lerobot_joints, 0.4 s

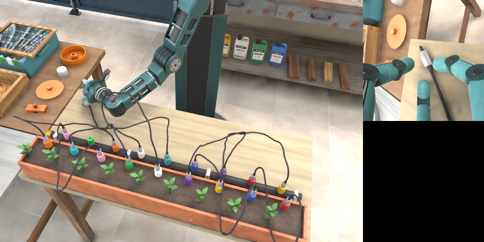R joints 50 24 53 -90 -85 -78, 194 -479 37, -53 -54 -65, 46 46 -76, 29, tips 0 -23 153, 20 12 153, -20 11 152. Torso joints 686. Base. Camera 1106 -78 982, -63 0 -78, 0 100 0
{"j1.pos": 50.1, "j2.pos": 24.3, "j3.pos": 53.4, "j4.pos": -90.4, "j5.pos": -84.7, "j6.pos": -77.7, "grip.pos": 20, "thumb_x.pos": 0.0, "thumb_y.pos": -23.0, "thumb_z.pos": 152.6, "index_x.pos": 20.2, "index_y.pos": 11.7, "index_z.pos": 152.6, "middle_x.pos": -19.8, "middle_y.pos": 11.4, "middle_z.pos": 152.4, "t1.pos": 685.5, "forward.pos": 0.0, "left.pos": 0.0, "turn_left.pos": 0.0}

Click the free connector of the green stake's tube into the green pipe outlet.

{"j1.pos": 53.0, "j2.pos": 27.0, "j3.pos": 44.4, "j4.pos": -92.0, "j5.pos": -82.0, "j6.pos": -71.2, "grip.pos": 20, "thumb_x.pos": 0.0, "thumb_y.pos": -23.3, "thumb_z.pos": 152.0, "index_x.pos": 20.3, "index_y.pos": 11.4, "index_z.pos": 152.7, "middle_x.pos": -20.8, "middle_y.pos": 11.7, "middle_z.pos": 152.4, "t1.pos": 685.5, "forward.pos": 0.0, "left.pos": 0.0, "turn_left.pos": 0.0}
